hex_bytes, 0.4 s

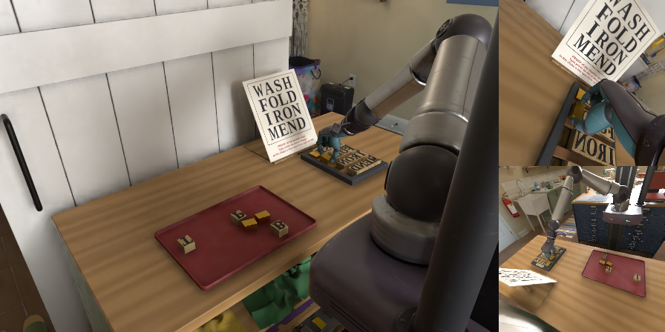R 238 593 1108, -5 99 11, -58 -11 80, 19, tips 16 23 124, 15 69 125, 6 45 63, -10 43 55, -22 42 51. Base. Camera 636, -2 49 87, 100 3 0

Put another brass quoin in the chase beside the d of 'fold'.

81780284991B7F87F8F6E800800800800800800800800800800800800800800800800800800
